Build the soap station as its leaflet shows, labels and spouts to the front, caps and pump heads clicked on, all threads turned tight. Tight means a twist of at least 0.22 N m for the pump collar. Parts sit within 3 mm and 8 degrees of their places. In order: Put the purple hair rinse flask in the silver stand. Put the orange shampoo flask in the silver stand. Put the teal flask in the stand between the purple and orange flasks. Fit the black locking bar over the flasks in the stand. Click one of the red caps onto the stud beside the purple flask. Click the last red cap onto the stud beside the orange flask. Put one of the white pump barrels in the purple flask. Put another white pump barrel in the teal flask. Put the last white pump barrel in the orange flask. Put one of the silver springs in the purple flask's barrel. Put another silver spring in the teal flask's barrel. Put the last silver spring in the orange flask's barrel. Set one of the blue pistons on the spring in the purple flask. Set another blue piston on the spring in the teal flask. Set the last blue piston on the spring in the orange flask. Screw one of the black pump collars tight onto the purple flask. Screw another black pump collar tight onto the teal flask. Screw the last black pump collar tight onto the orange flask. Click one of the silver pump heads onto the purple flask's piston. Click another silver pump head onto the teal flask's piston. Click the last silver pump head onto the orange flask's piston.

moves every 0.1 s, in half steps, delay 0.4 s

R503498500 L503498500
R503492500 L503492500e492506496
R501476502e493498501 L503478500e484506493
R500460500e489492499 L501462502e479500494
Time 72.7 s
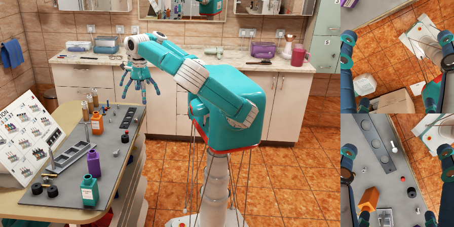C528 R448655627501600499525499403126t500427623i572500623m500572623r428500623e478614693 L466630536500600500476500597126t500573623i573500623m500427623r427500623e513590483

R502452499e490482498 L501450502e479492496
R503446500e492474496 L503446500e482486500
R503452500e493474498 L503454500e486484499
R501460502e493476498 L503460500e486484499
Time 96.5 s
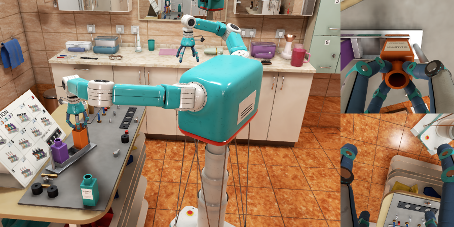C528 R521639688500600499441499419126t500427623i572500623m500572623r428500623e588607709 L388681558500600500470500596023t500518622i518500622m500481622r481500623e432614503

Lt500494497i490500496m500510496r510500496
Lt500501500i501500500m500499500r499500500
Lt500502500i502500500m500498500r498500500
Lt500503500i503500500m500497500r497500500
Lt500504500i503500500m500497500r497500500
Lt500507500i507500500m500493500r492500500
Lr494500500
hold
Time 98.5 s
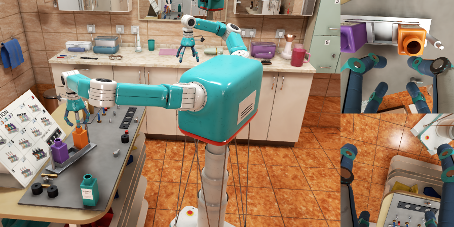C528 R521639688500600499441499419126t500427623i572500623m500572623r428500623e588607709 L392671546500600500465500594043t500528623i528500623m500472623r472500623e436610493

L542502388500486500500
L541502386500486500500
L541502389502486499500
L541502389502486499500e577490452
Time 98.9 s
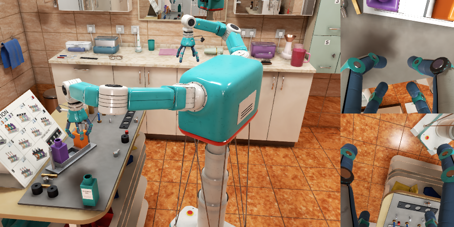C528 R521639688500600499441499419126t500427623i572500623m500572623r428500623e588607709 L401672522500600500455500590043t500528623i528500623m500472623r472500623e449607473

L541502389499486498500
L539504390499486498500
L536504398500488500500
L530506416500490500500
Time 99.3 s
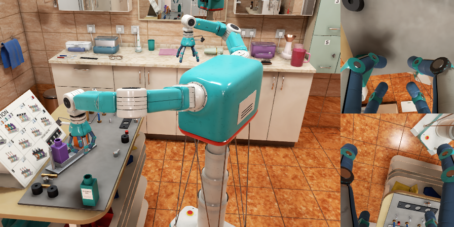C528 R522639688500600499441499419126t500427623i572500623m500572623r428500623e588607709 L410673497500600500446500584043t500528623i528500623m500472623r472500623e466603459

L518518452
L508528481497498500500
L502518496
L500504500500500500500
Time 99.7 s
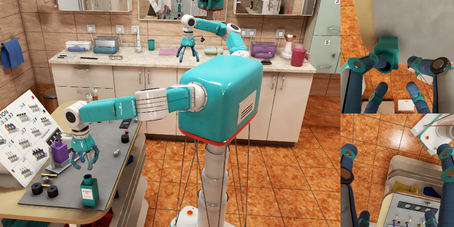C528 R522639688500600499441499419126t500427623i572500623m500572623r428500623e588607709 L418674475500600501438499579043t500528623i528500623m500472623r472500623e482601452

hold
hold
hold
hold
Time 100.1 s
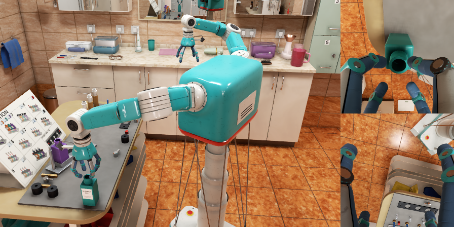C528 R521639688500600499441499419126t500427623i572500623m500572623r428500623e588607709 L420679471500600499437501578043t500528623i528500623m500472623r472500623e484600451

L500498500
L501500502
hold
L500498500
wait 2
L498510501500502500500
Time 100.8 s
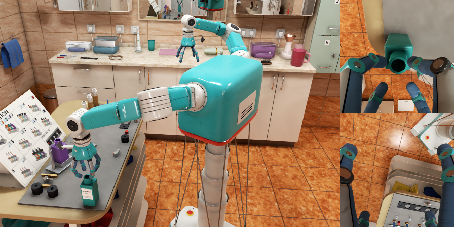C528 R522639688500600499441499419126t500427623i572500623m500572623r428500623e588607709 L420679471500600500437500578043t500528623i528500623m500472623r472500623e484600451

L494522502500506500500e487510500
L496528501
L500526500t500495500i496500500m500504500r504500500
L502518499t500494500i495500500m500505500r505500500
L502506499t500494500r505500500
